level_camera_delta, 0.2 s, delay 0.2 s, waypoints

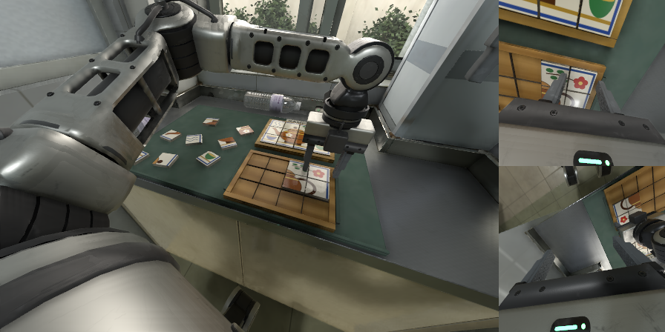R 285 39 157, 0 100 0, -83 0 56, 110. L 166 262 282, 0 100 0, 94 0 -35, 56. Base. Head 34 42. Camera 299, 0 67 74, 100 0 0

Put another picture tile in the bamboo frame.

R499500500 L499494501 B500500500 E500500
